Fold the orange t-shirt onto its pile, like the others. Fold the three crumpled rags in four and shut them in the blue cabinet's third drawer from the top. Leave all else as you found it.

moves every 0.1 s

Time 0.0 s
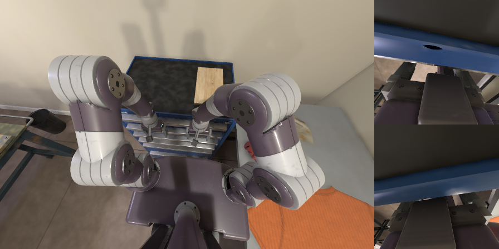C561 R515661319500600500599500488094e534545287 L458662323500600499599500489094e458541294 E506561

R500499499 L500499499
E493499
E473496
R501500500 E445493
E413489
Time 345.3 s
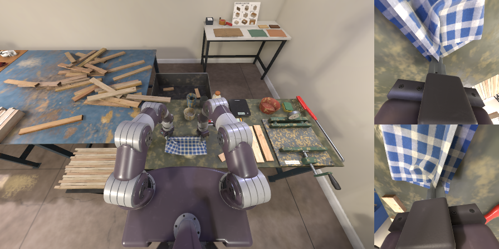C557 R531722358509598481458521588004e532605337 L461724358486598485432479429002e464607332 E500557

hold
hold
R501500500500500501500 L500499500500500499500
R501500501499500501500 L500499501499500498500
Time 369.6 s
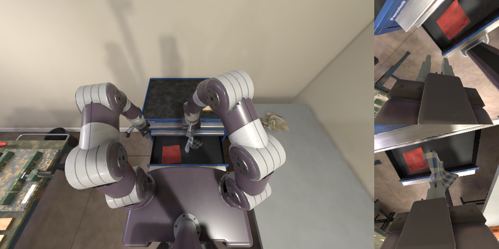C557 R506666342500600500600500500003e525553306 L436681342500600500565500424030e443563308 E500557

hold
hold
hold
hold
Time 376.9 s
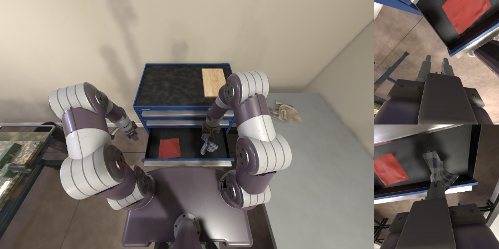C557 R535679342500600500600500500003e539558314 L421674336500600500565500424030e436558301 E500557

R518520500 L499498498
R518523500
R515525501
R511526500
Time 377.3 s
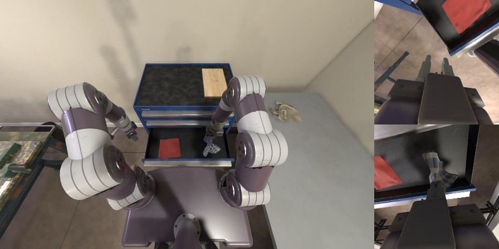C557 R542690343500600500600500500003e543565320 L421674336500600500565500424030e436558301 E500557

R502523500
R493519499
R481516499
R473514500
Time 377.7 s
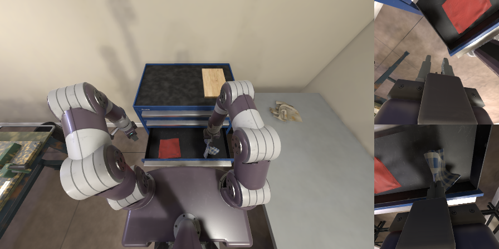C557 R537698343500600500600500500003e540573325 L421674336500600500565500424030e436558301 E500557

R472513499500500499500
R474514499500500498500
R475514499500500498500
R475514499501500498500
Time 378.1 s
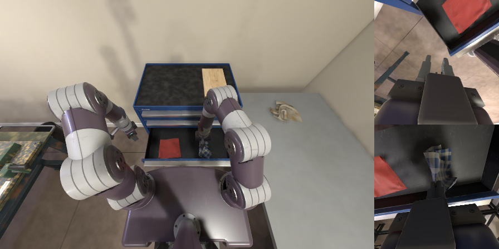C557 R526704343504600500600496500003e530579325 L421674336500600500565500424030e436558301 E500557

R476514498501500498500
R476514498500500497500
R477514499500500497500
R477515499500500497500
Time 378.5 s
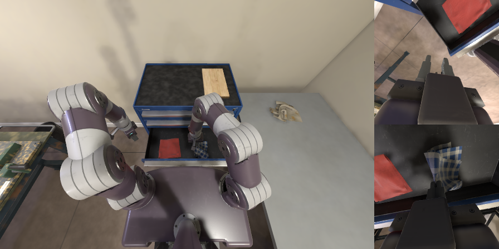C557 R517710343508600500600492500003e520587324 L421674336500600500565500424030e436558301 E500557

R477516499500500496500
R477517499501500493500
R477517499501500492500
R478517500500500492500
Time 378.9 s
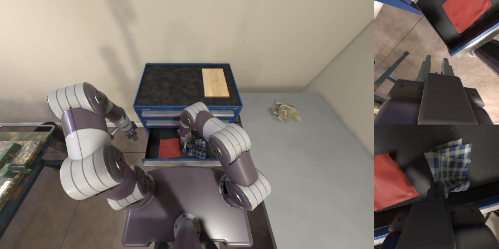C557 R505718343519598500598481500003e510596321 L421674336500600500565500424030e436558301 E500557

R479517500500500492500
R480517499501500492500
R483514499501500492500
R486512499500500491500
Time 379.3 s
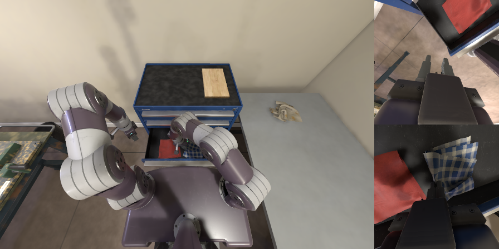C557 R498725342529596500596471500003e501608318 L421674336500600500565500424030e437558301 E500557

R489510500500500491500
R490509500501500490500
R492507500501499490500
R494506500500499491500
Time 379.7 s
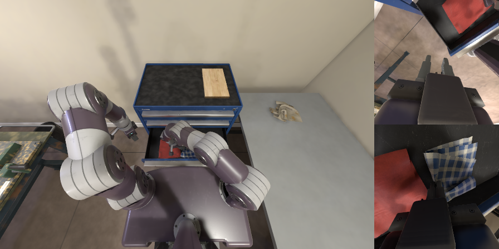C557 R493729343544590500590456501003e495619315 L421674336500600500565500424030e437558301 E500557

R497504499500500493500
R499502499501500495500e494510499 Le500500502
hold
R501499499500500499500
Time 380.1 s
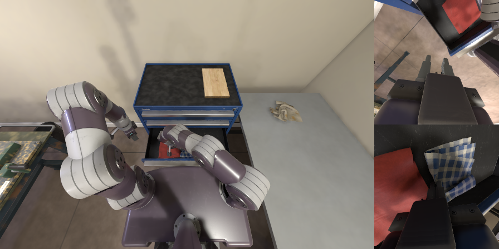C557 R492730343550587501587450500003e493624314 L421674336500600500565500424030e437557301 E500557

R501499499
hold
hold
hold
R500499500
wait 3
R499499500500500500510
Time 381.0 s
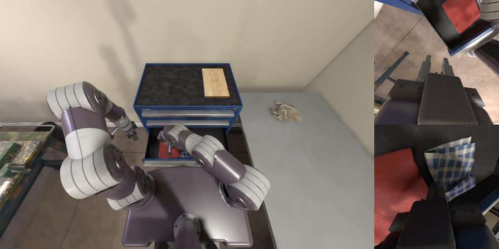C557 R492729343550587500587450500003e493624314 L421674336500600500565500424030e436557301 E500557

R498498500500500500511e496499501 Le500500501
R497498499e496498501
R497498499500500500508e496499501 Le500501501
R497498499
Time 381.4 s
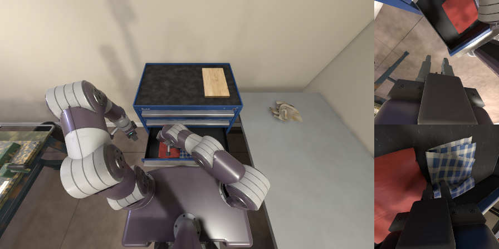C557 R491728343550587500587450500022e491623314 L421673336500600500565500424030e436556301 E500557

R497497499
R494494499500500503500
R490490500500500506500
R487484500500500509500
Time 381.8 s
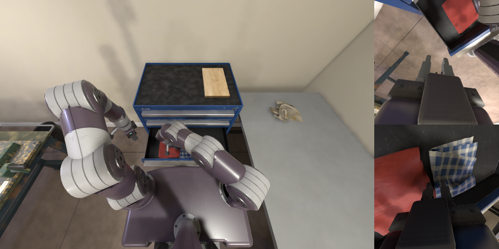C557 R487726343546589500589454501022e491620315 L421673336500600500565500424030e436556301 E500557

R487478499500500512500e500462505 Le500500501
R493471499500500514500
R501467498500501514500
R511464496500500514500
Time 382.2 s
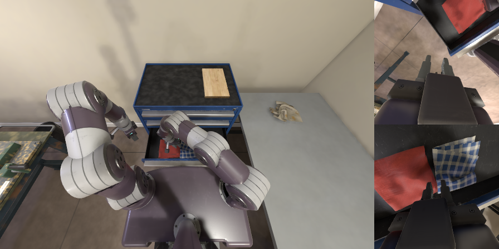C557 R484716342529596501596471500022e493602317 L421674336500600500565500424030e436557301 E500557

R519462495499500513500
R523464496499500512500
R525466498500501511503
R528469499500501508500
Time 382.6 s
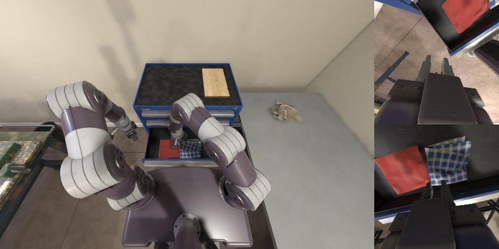C557 R493701341511599501599489500025e504581318 L421674336500600500565500424030e436557301 E500557

R530472499499500504500
R532474499499500503500
R535476499499500503504
R536479500500500503500
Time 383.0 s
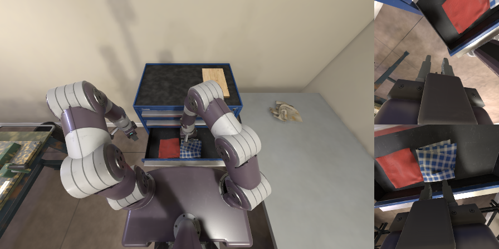C557 R506690341504600500600496500029e516568318 L421674336500600500565500424030e436557301 E500557

R535482499500500503500
R530486499499500502500
R522491499499500501500
R513496500
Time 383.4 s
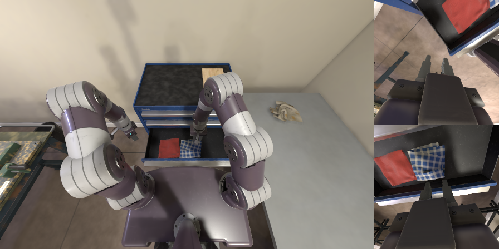C557 R518684341500600500600500500029e527562318 L421674336500600500565500424030e436557301 E500557

hold
R501499499
R500499499
hold
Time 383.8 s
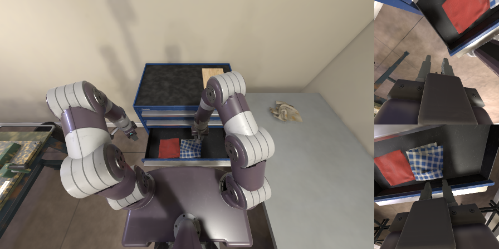C557 R519684341500600500600500500029e528562318 L421674336500600500565500424030e436557301 E500557

R501500499500497500500
R501500499500494500503
R501500499500490500500
R501500499500487500503
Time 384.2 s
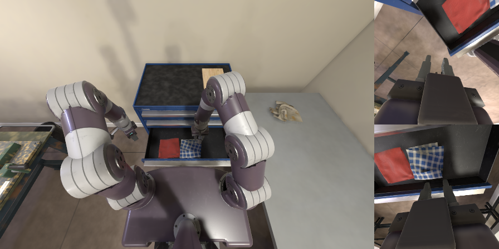C557 R519684341500600500600500509032e527562318 L421674336500600500565500424030e436557301 E500557

R501501499500485500500
R501502499500484501500
R501503499500484501500
R501503499501484500504
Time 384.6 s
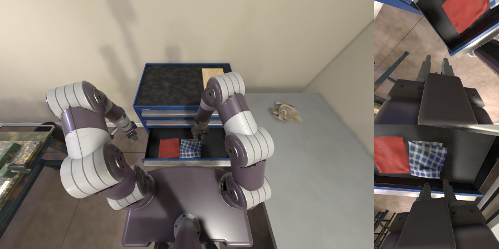C557 R519685341500600500595501531033e528563319 L421674336500600500565500424030e436557301 E500557

R501504498501484500500
R501504498500484500500
R502505498500485500500
R502506498500485500503
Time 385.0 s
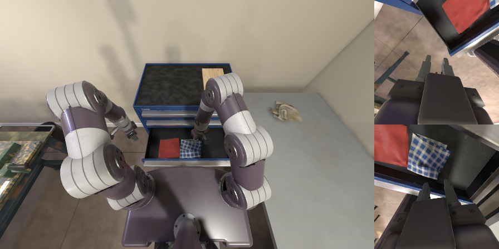C557 R520687341500600500585500552037e527564320 L421674336500600500565500424030e436557301 E500557

R502507498500485500500
R502508497500484500500
R501509497500484500500
R501509498500484500503
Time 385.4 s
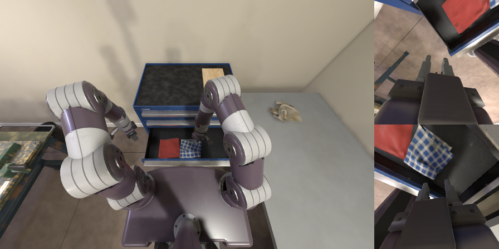C557 R520691340500600500571500571040e527567321 L421674336500600500565500424030e436557301 E500557

R502510497500484500500
R502511497500485500500
R502511497501485501500
R502512497500484501504
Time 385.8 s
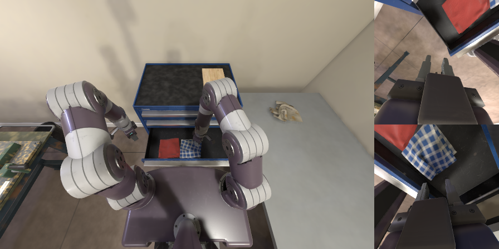C557 R521696339500600500553500585043e526571324 L421674336500600500565500424030e436557301 E500557

R502513497500484500500
R502513497500484500500
R502514496501485500500
R502515496501485500500
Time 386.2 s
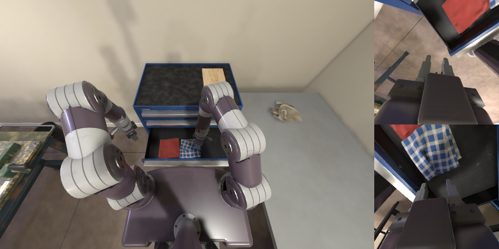C557 R521701338500600500534500594047e526576326 L421674336500600500565500424030e436557301 E500557

R502518496500485500500
R502522496500485500503
R502531495500486500500e496529514 Le500500499
R502537495501488501500e495536515
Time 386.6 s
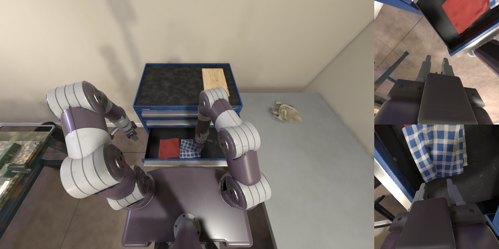C557 R522712337500600499510501600050e524586330 L421674336500600500565500424030e436557301 E500557

R502535495501491500500
R502526495501494500500
R501513497
R501503499500499500500
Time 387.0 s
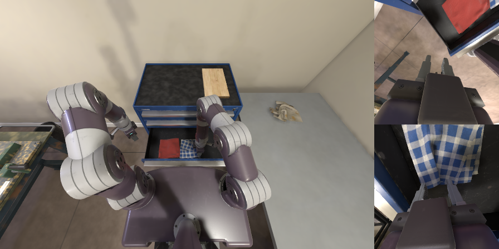C557 R522724335500600500500500600050e523597333 L421674336500600500565500424030e436557301 E500557

hold
hold
R500502499
R500505499
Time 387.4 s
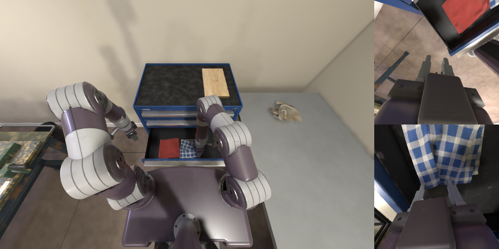C557 R522725335500600500500500600050e523598333 L421674336500600500565500424030e436557301 E500557

R501509499
R501511498
R501513498
R501512499
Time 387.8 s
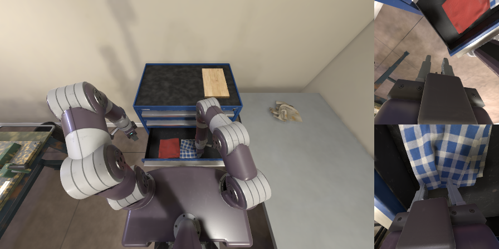C557 R522729335500600500500500600050e523603333 L421674336500600500565500424030e436557301 E500557

R501510499
R501507499
R500504499501500500497
R500502499500500500490
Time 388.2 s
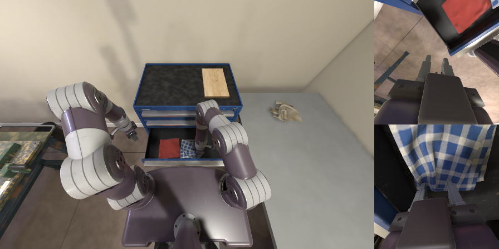C557 R523732335500600500500500600048e523606334 L421674336500600500565500424030e436557301 E500557

hold
R501502499500500501509
hold
hold
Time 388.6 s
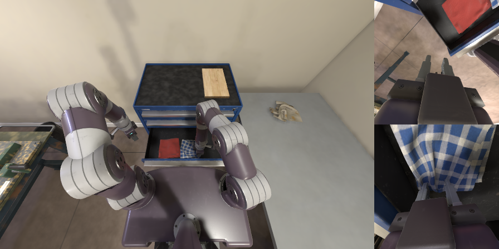C557 R523732335500600500500500600041e523606334 L421674336500600500565500424030e436557301 E500557

hold
hold
hold
hold
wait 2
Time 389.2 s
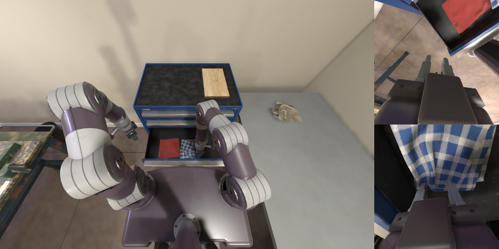C557 R523732335500600500500500600049e523606334 L421674336500600500565500424030e436557301 E500557

R501502501500500500497
R501502502500500500504
R501502503
R501502504500500500512
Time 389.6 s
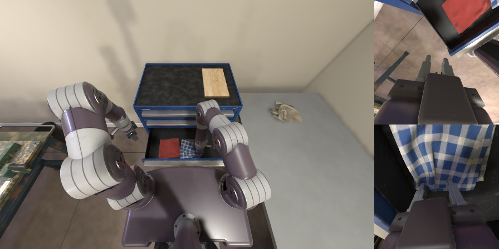C557 R523732336500600500500500600053e523606334 L421674336500600500565500424030e436557301 E500557

R500501504
R500501503501500500506
R501502503
R501502503500500500507
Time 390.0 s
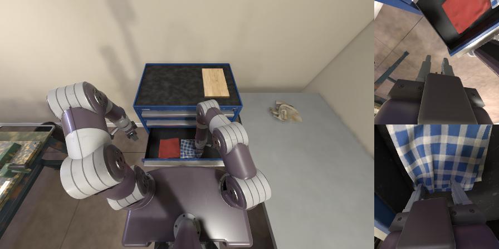C557 R523732337500600500499500600066e524606334 L421674336500600500565500424030e436557301 E500557

R501502504
R501502503500500500507
R501502504
R501502503500500500506
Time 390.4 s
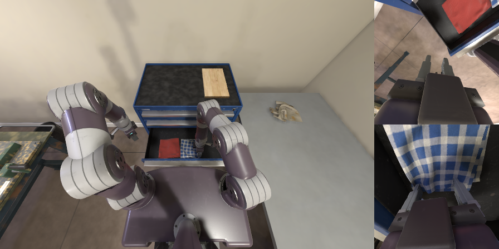C557 R523732339500600500499500600079e524606335 L421674336500600500565500424030e436557301 E500557

R501502503
R500502503
hold
hold
